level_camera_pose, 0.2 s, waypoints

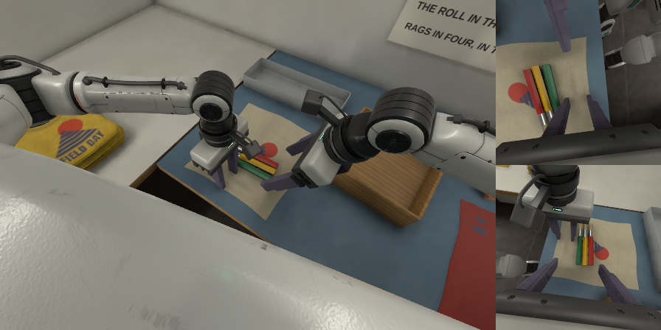R 73 419 256, -41 87 28, 57 0 82, 100. L -54 496 276, 0 100 0, -57 0 -82, 42. Base. Head 22 58. Camera 510, 0 85 53, 100 0 0
R518605314459587528557500582100 L487624319500600500443500418042 B500500500 E500500

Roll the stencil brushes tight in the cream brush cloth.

R516606313465590525557500582097 L486622319500600500443500418042
